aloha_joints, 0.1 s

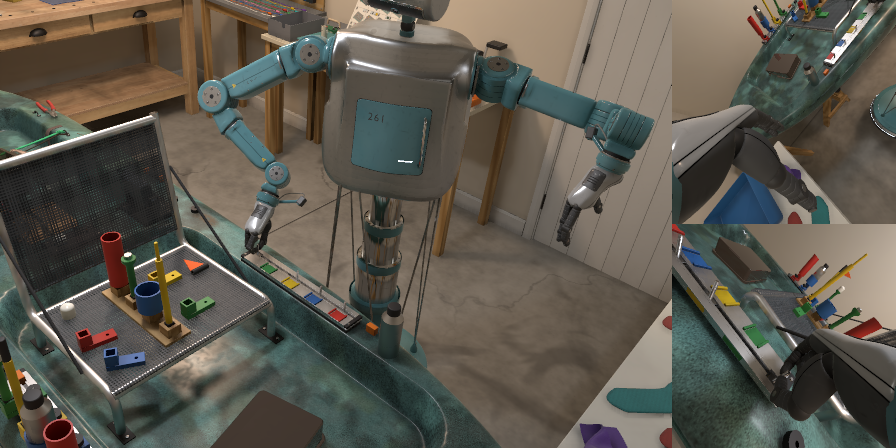R joints 18 64 -79 119 -18 -66 107, 299 -315 8, 9 -5 -99, 96 -27 10, 0, tips 18 35 106, 19 54 108, 6 44 63. L joints 71 71 -48 86 91 -94 -27, 431 460 355, -23 20 -95, -73 61 31, 96, tips 15 12 123, 21 -106 124, 4 -106 125. Torso joints 467. Base. Camera 1650 159 1066, -82 -15 -55, -23 97 6
[1.234, 1.245, -0.839, 1.510, 1.581, -1.641, -0.472, 1.00, 0.015, 0.012, 0.123, 0.021, -0.106, 0.124, 0.004, -0.106, 0.125, 0.313, 1.123, -1.382, 2.074, -0.319, -1.148, 1.869, 0.00, 0.018, 0.035, 0.106, 0.019, 0.054, 0.108, 0.006, 0.044, 0.063, 0.467, 0.000, 0.000, 0.000]

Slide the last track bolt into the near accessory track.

[1.234, 1.245, -0.839, 1.509, 1.582, -1.641, -0.472, 1.00, 0.015, 0.012, 0.123, 0.021, -0.106, 0.124, 0.004, -0.106, 0.125, 0.313, 1.123, -1.383, 2.074, -0.319, -1.149, 1.869, 0.03, 0.018, 0.032, 0.107, 0.018, 0.057, 0.108, 0.006, 0.045, 0.063, 0.467, 0.000, 0.000, 0.000]
